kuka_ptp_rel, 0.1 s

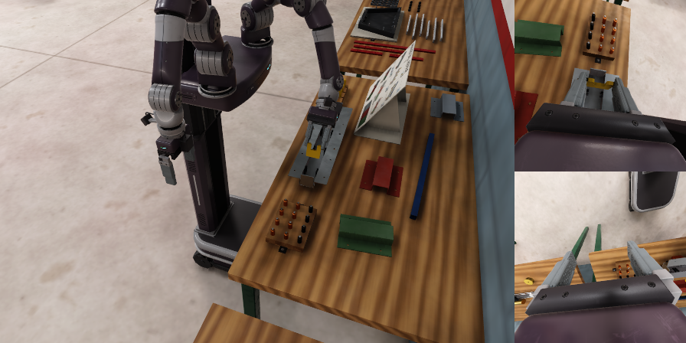R joints 82 29 -7 122 0 35 -82, 113 -545 1168, 0 -1 -100, 0 100 -1, 94. L joints -30 43 33 82 95 40 33, 408 -177 1052, -2 -73 -69, -100 0 3, 47. Torso joints 899. Base. Camera 601 -1171 1855, -28 68 -68, 93 36 -2

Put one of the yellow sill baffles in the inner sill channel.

R: PTP_REL {A1 0.01, A2 0.06, A3 -0.01, A4 -0.07, A5 0.01, A6 0.02, A7 -0.02}
L: PTP_REL {A1 -0.09, A2 1.99, A3 0.36, A4 -1.71, A5 0.83, A6 0.04, A7 -0.98}
L: GRIP(37.5)
